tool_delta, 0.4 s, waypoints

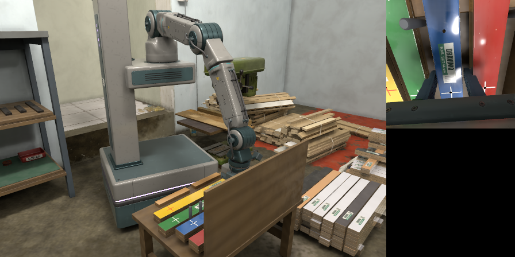R 136 541 808, -4 100 -4, 66 0 -75, 46. Base. Camera 831, 0 33 94, 100 1 0

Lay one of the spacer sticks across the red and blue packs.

R497493431500501500500 B500500500
